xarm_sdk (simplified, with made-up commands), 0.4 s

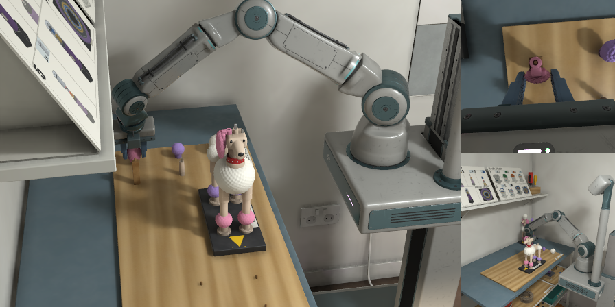R 687 -129 59, 0 -37 -93, -100 -4 1, 38. Camera 680 1471 1037, -13 -84 -53, -99 15 0
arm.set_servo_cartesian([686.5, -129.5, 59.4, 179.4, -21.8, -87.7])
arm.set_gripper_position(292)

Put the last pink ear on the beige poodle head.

arm.set_servo_cartesian([686.7, -129.4, 67.7, 179.3, -21.7, -87.7])
arm.set_gripper_position(192)
